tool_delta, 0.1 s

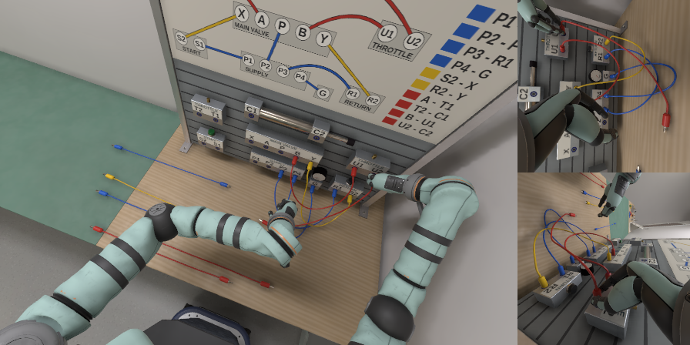R 390 567 321, 20 79 58, -96 5 27, 2, tips 14 29 104, 14 49 107, 6 38 52. L 123 660 257, -34 83 44, -75 5 -66, 13, tips 12 -21 104, 12 -58 106, 6 -37 62. Base. Camera 809, 9 86 50, 99 -11 0

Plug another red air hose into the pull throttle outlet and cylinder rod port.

R499500502500500500498t498518493i503479491m500500500 L527511540484498481501t500500500i500501500m500500500 B500500500
